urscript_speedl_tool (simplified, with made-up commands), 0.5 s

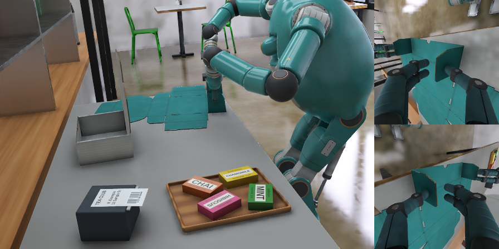R 74 473 1795, -3 75 -67, -2 -67 -75, 30, tips 0 -24 146, 12 22 147, -12 22 147. L 69 475 1576, 1 75 66, -1 66 -75, 30, tips 0 25 146, 12 -22 147, -12 -22 146. Base. Camera 550, -3 35 94, 100 8 0

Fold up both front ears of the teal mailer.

right: speedl(in_tool([0.000, 0.017, 0.080, -0.01, 0.00, 0.00]), a=5)
right: rq_move(196)
right: set_thumb([0.000, 0.000, 0.000])
right: set_index([0.000, 0.000, 0.000])
right: set_middle([0.000, 0.000, 0.000])
left: speedl(in_tool([0.002, -0.017, 0.080, 0.01, -0.01, 0.01]), a=5)
left: rq_move(196)
left: set_thumb([0.000, 0.000, 0.000])
left: set_index([0.000, 0.000, 0.000])
left: set_middle([0.000, 0.000, 0.000])
set_base([0.000, 0.000, 0.000])
